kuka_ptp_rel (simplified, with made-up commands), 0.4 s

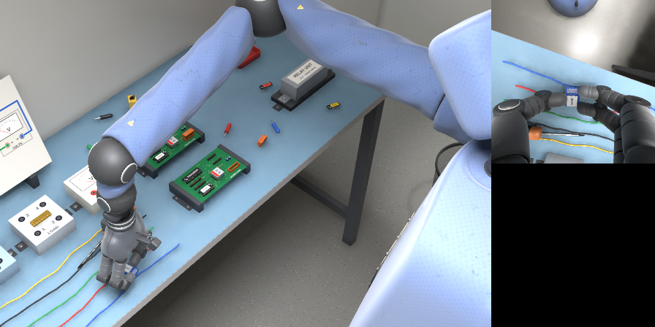R joints 95 -1 -109 93 -70 3 80, 665 219 32, 1 1 -100, -25 97 0, 16, tips 0 -21 158, 15 17 160, -15 17 159. Torso joints 711. Base. Camera -119 744 1373, 44 -51 -74, -75 -66 1

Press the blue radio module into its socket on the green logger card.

PTP_REL {A1 0.75, A2 9.64, A3 2.61, A4 10.58, A5 8.03, A6 -7.32, A7 -3.42}
GRIP(1.1)
SET_torso({t1 2.6})
